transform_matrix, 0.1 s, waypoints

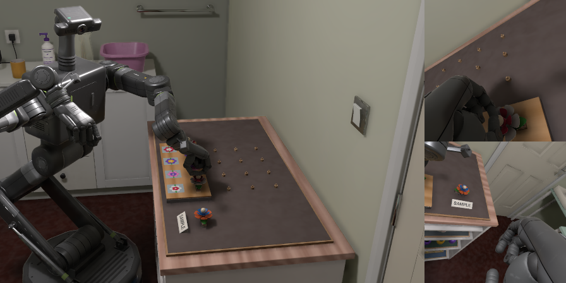R 400 -342 261, 0 0 -100, 100 0 0, 14, tips 17 27 106, 18 67 108, 6 43 74, -10 40 66, -21 39 60. L 618 -47 74, 0 0 -100, -59 -81 0, 0, tips 17 -43 105, 19 -53 107, 7 -44 66, -10 -41 59, -21 -40 53. Base. Camera 1296 -1310 893, -40 81 -43, 89 45 2
right matrix: -0.001 1.000 0.001 0.400 1.000 0.001 0.005 -0.342 0.005 0.001 -1.000 0.261; gripper: 0.014; thumb: 0.017 0.027 0.106; index: 0.018 0.067 0.108; middle: 0.006 0.043 0.074; ring: -0.010 0.040 0.066; little: -0.021 0.039 0.060
left matrix: 0.807 -0.591 0.004 0.618 -0.591 -0.807 -0.002 -0.047 0.005 -0.001 -1.000 0.074; gripper: 0.000; thumb: 0.017 -0.043 0.105; index: 0.019 -0.053 0.107; middle: 0.007 -0.044 0.066; ring: -0.010 -0.041 0.059; little: -0.021 -0.040 0.053
base: 0.000 0.000 0.000

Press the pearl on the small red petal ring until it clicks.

right matrix: 0.012 1.000 -0.001 0.400 1.000 -0.012 0.001 -0.342 0.001 -0.001 -1.000 0.261; ring: -0.010 0.041 0.066
left matrix: 0.807 -0.591 0.003 0.618 -0.591 -0.807 -0.001 -0.046 0.003 -0.001 -1.000 0.085; thumb: 0.017 -0.040 0.103; index: 0.019 -0.057 0.105; middle: 0.007 -0.044 0.071; ring: -0.010 -0.041 0.060; little: -0.020 -0.039 0.056
base: 0.000 -0.001 0.000
